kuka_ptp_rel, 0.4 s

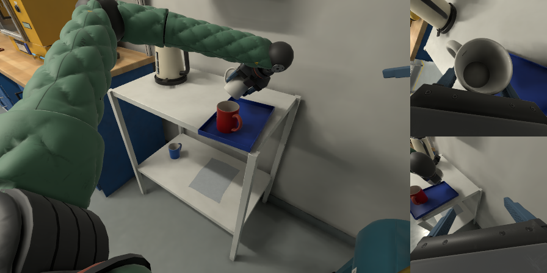R joints 65 35 -38 117 -117 72 -2, 796 -62 294, 62 64 -46, 78 -54 31, 110. L joints 113 47 -117 106 -112 106 69, 803 381 112, 18 69 -70, 33 -72 -62, 78. Torso joints 562. Camera 133 52 453, 63 46 -63, 59 -81 -1

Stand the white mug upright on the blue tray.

R: PTP_REL {A1 0.15, A2 -0.03, A3 0.03, A4 -0.04, A5 0.09, A6 0.11, A7 0.03}
L: PTP_REL {A1 -2.31, A2 -1.06, A3 2.95, A4 2.01, A5 -2.81, A6 -2.71, A7 16.96}
L: GRIP(67.5)
SET_torso({t1 -1.7})
